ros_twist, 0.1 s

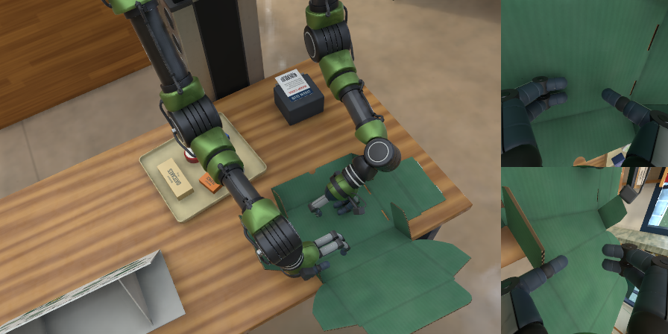R 637 -52 106, 11 78 -62, -5 62 78, 45, tips 0 -31 129, 12 31 131, -12 31 131. L 494 20 12, -2 -32 -95, -8 -94 32, 45, tips 0 32 130, 12 -30 131, -12 -30 131. Base. Camera 940 -318 1141, -51 17 -84, 46 88 -10

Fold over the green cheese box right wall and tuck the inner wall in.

right_twist: {linear: {x: -0.129, y: 0.007, z: -0.005}, angular: {x: 0.04, y: 0.22, z: 0.01}}
right_gripper: {position: 0.045}
right_thumb: {thumb_x: 0.000, thumb_y: 0.000, thumb_z: 0.000}
right_index: {index_x: 0.000, index_y: 0.000, index_z: 0.000}
right_middle: {middle_x: 0.000, middle_y: 0.000, middle_z: 0.000}
left_twist: {linear: {x: 0.000, y: 0.000, z: 0.000}, angular: {x: 0.00, y: 0.00, z: 0.00}}
left_gripper: {position: 0.055}
left_thumb: {thumb_x: 0.000, thumb_y: 0.000, thumb_z: 0.000}
left_index: {index_x: 0.000, index_y: -0.010, index_z: -0.008}
left_middle: {middle_x: 0.000, middle_y: 0.000, middle_z: 0.000}
cmd_vel: {linear: {x: 0.000, y: 0.000}, angular: {z: 0.00}}
